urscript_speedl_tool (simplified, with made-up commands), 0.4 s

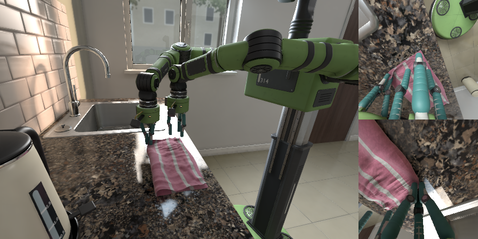R -105 327 605, 0 100 1, -97 0 -25, 4. L 2 298 643, 0 100 0, 97 0 25, 42. Camera 1251, 1 36 93, 100 -4 0

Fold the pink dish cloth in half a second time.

right: speedl(in_tool([0.000, 0.000, 0.000, 0.00, 0.00, 0.00]), a=5)
right: rq_move(255)
left: speedl(in_tool([-0.001, -0.002, -0.003, 0.00, 0.00, 0.00]), a=5)
left: rq_move(151)
